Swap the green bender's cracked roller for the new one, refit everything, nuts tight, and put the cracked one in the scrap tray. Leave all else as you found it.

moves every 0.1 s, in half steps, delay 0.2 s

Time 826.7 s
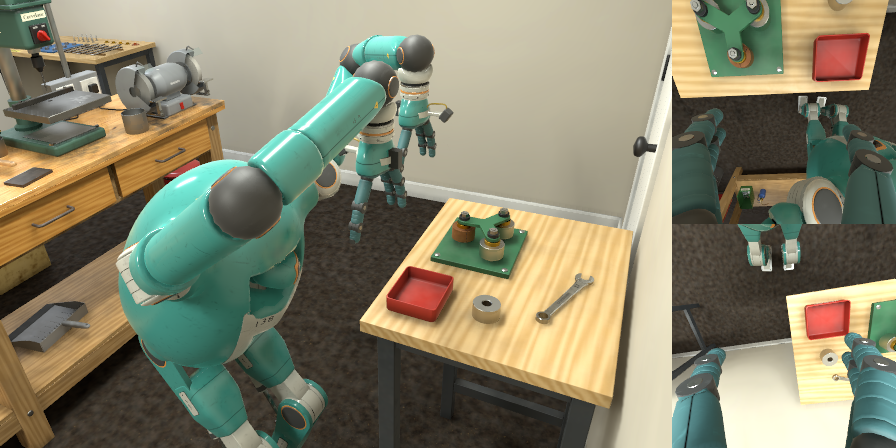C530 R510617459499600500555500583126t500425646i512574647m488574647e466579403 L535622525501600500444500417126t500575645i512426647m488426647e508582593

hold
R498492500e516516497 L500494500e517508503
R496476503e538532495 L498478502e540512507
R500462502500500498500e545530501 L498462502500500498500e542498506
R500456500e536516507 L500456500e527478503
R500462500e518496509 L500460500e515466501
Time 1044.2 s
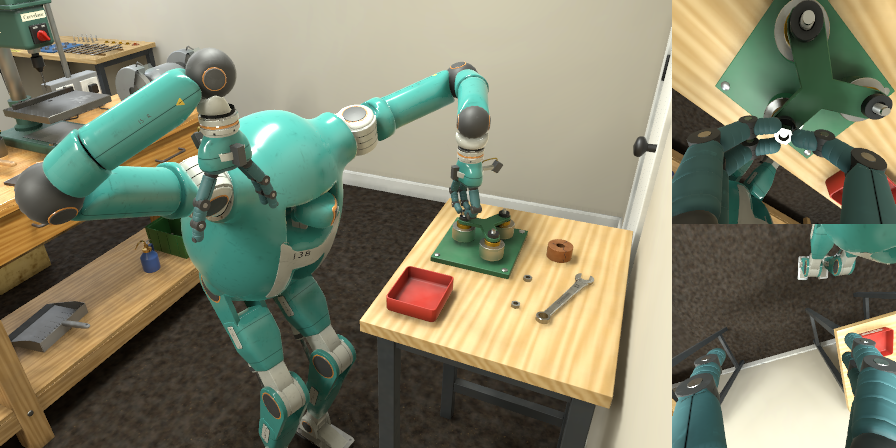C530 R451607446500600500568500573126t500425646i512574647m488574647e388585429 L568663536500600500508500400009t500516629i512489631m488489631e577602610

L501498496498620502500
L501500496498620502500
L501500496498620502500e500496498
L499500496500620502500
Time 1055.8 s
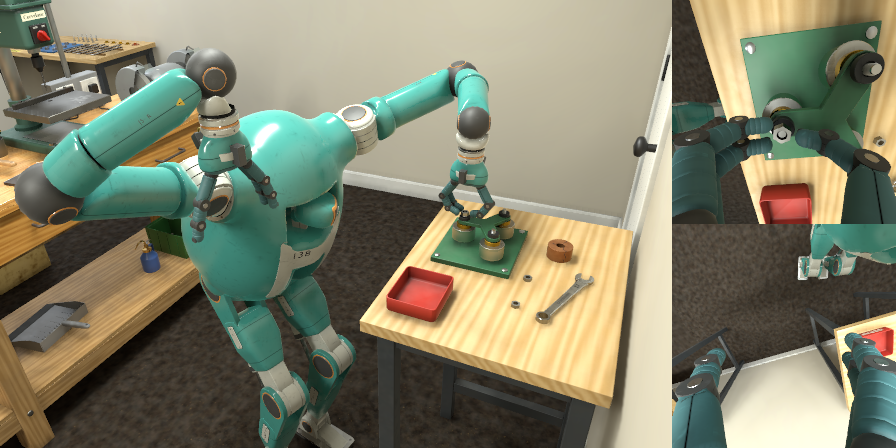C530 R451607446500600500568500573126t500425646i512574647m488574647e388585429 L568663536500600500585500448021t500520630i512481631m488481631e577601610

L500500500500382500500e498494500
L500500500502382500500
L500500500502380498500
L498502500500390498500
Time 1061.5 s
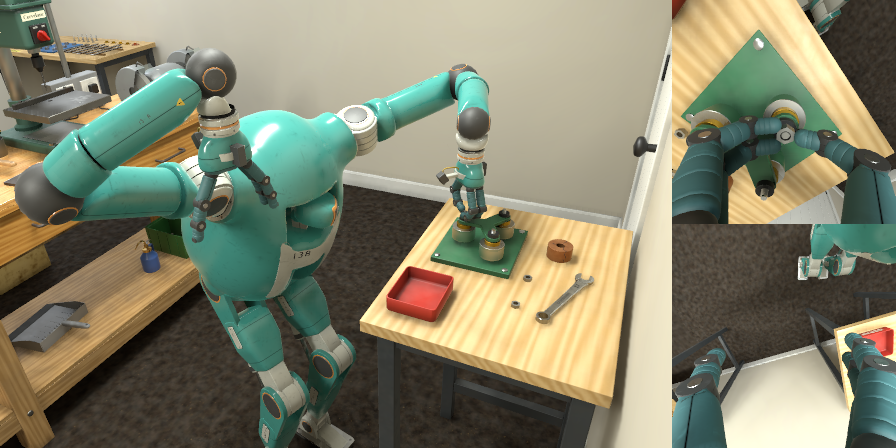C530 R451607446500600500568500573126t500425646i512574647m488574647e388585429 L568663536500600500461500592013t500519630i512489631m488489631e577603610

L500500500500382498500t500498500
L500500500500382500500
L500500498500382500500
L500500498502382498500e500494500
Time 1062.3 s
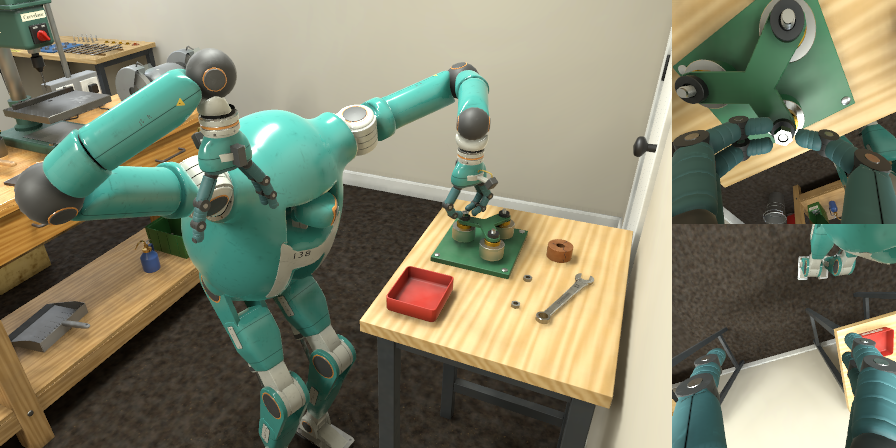C530 R451607446499600500568500573126t500425646i512574647m488574647e388585429 L568663535500600500417500443021t500520629i512481630m488481631e577602610

L502500500502382500500
L500500500500382500500e498494498
L500500502500382498500
L500500502502382498500
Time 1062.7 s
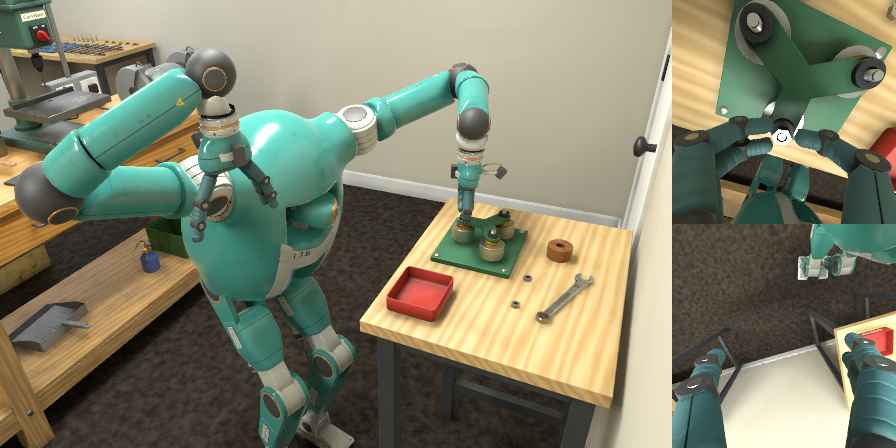C530 R451607446500600500568500573126t500425646i512574647m488574647e388585429 L568664535500600500492500400021t500520629i512481630m488481631e577602610

L500500500502382498500
L500500500500382498500
L498500500500382498500e496490503
L498500500500382500500
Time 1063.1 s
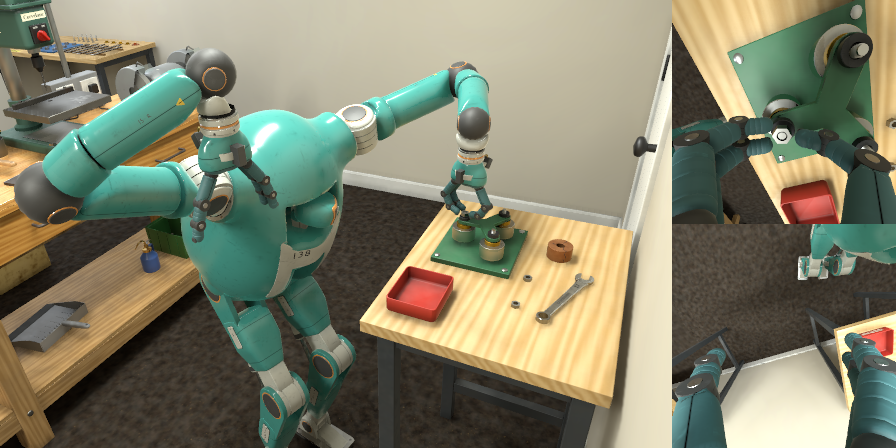C530 R451607446500600500568500573126t500425646i512574647m488574647e388584429 L568663536500600500572500431021t500520629i512481630m488481631e577602610

L500500500502382500500
L500500500502382500500
L500500500502382498500
L500500500500382498500
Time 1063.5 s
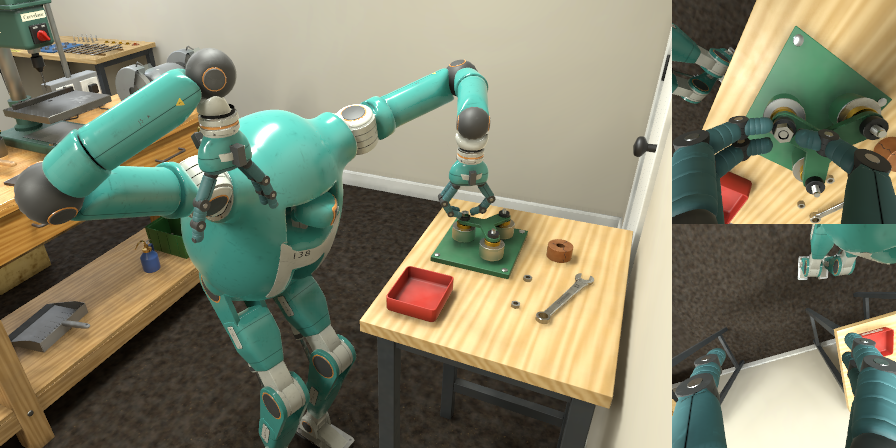C530 R451607446500600500568500573126t500425646i512574647m488574647e388585429 L568664536500600500599500512021t500520629i512481630m488481631e577600610

L500500500500390498500
L500500500500430500500
L500500500500474500500
hold
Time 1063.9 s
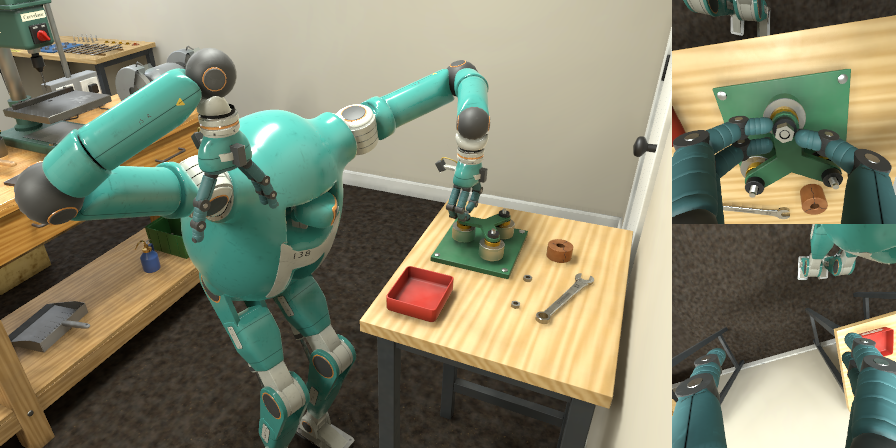C530 R451607446500600500568500573126t500425646i512574647m488574647e388585429 L568663536500600500556500583021t500520629i512481630m488481631e577601610

hold
Lt500495500i500504500m500504500
Lt500494500i500505500m500505500
Lm500505500
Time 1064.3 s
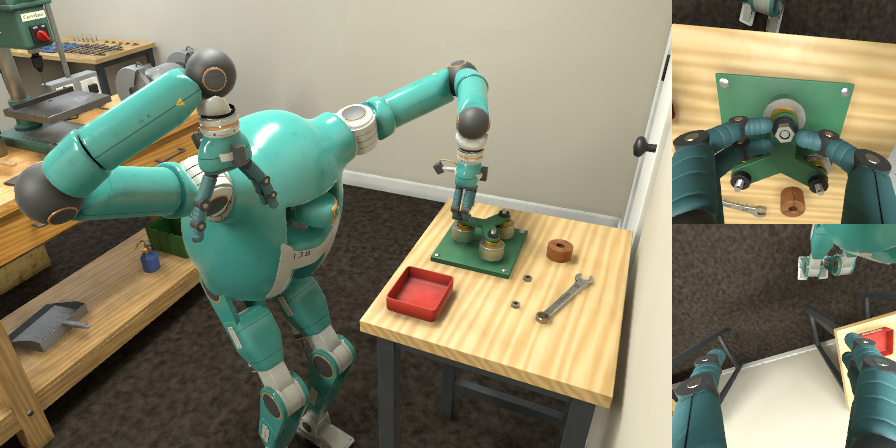C530 R451607446500600500568500573126t500425646i512574647m488574647e388585429 L568663536500600500546500589021t500519629i512481630m488481631e577601610

Lt500501500i500505500m500505500
Li500505500m500505500
Li500505500m500505500
Li500499500m500505500
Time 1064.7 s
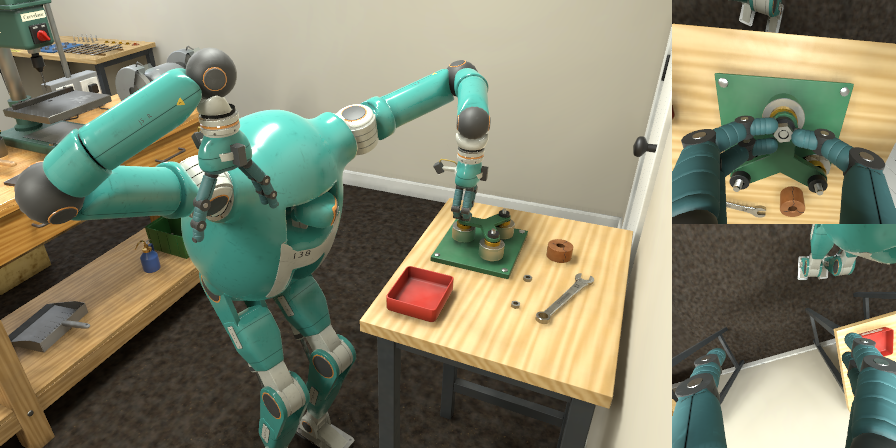C530 R451607446500600500568500573126t500425646i512574647m488574647e388585429 L568663536500600500546500589012t500517630i512487631m488487631e577601610

Lm500505500
Lm500505500
Lt500495498i500504498m500502498
Lt500492496i500507497m500504496
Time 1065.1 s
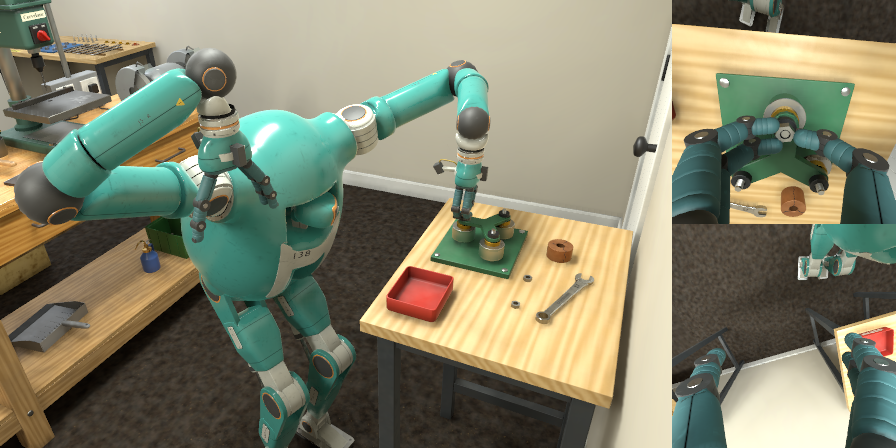C530 R451607446500600500568500573126t500425646i512574647m488574647e388585429 L568663536500600500546500589012t500518630i512487631m488492631e577601610

Lt500489494i500509496m500507494
L498500502500508500500t500492496i500507497m500506496
L498500500500548500500t500494497i500506498m500505497
L500500500500590502500t500493496i500507497m500506496e500496498
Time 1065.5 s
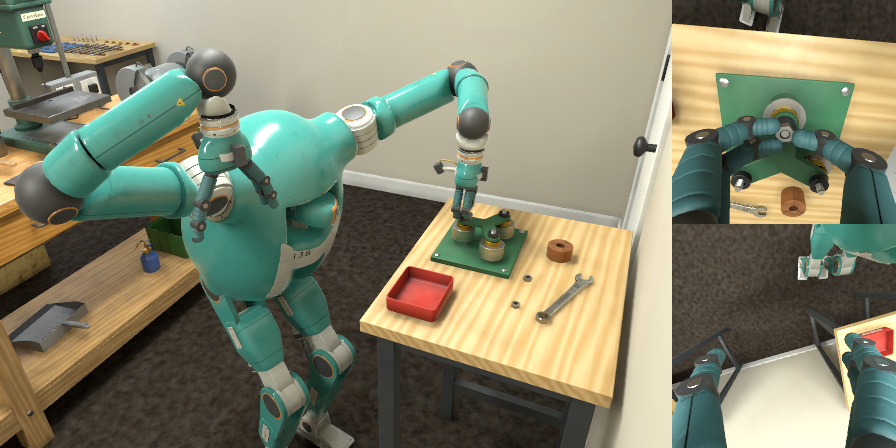C530 R451607446500600500568500573126t500425646i512574647m488574647e388585429 L568663536500600500547500588009t500516629i512488630m488492631e577601610

L500500502500612502500t500492496i500508497
L500500502500614500500i500508496m500507495
L500500502498616500500i500509496
L502500502498616502500
